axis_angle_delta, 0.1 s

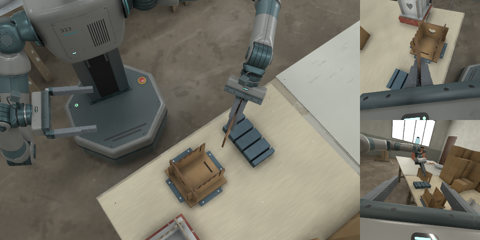R 429 -72 341, 23 96 -15, 97 -22 8, 128. L 603 340 186, 43 -49 -76, -75 -66 0, 6. Base. Camera 952 -2 1298, -36 16 -92, 40 92 0

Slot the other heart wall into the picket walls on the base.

right position: 0.0 0.0 0.0
left position: 1.7 -2.3 1.2; rotation: -0.06 -0.02 1.00 12.5; gripper: 0.0
base: 0.0 0.0 0.0
